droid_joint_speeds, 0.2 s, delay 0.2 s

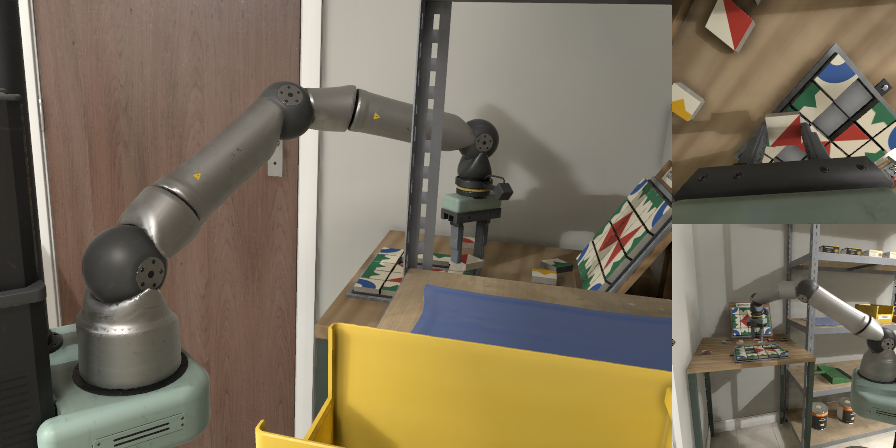R joints -20 54 -53 66 42 77 -113, 682 -61 59, 0 0 -100, -100 9 0, 47. Torso joints 405. Base. Camera -231 -885 443, 56 78 -27, 82 -58 3

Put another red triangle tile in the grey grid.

[-0.10, -0.08, 0.28, 0.05, -0.22, -0.14, -0.96, 0.66, 0.000, 0.000, 0.000, 0.00]
